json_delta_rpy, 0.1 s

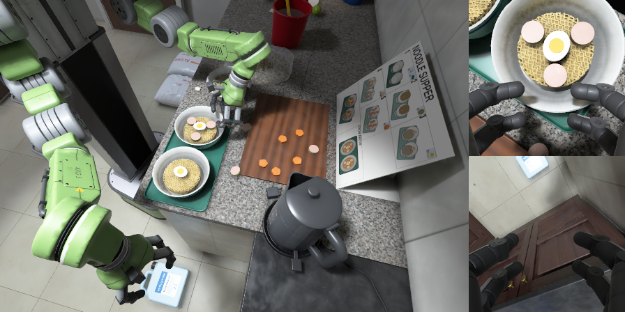R 534 -424 914, 16 -5 -99, 28 96 0, 59, tips 18 -38 147, 18 37 147, -18 37 147, -18 -37 147. L 445 53 876, -26 -32 -91, -70 71 -4, 44, tips 18 30 130, 18 -30 131, -18 -30 131, -18 30 131. Base. Camera 714 -385 1488, -23 46 -86, 89 45 1

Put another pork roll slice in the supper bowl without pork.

{"left": {"position": {"x": 11.1, "y": 9.0, "z": -2.8}, "rotation": {"roll": -0.4, "pitch": -1.0, "yaw": -3.0}}}
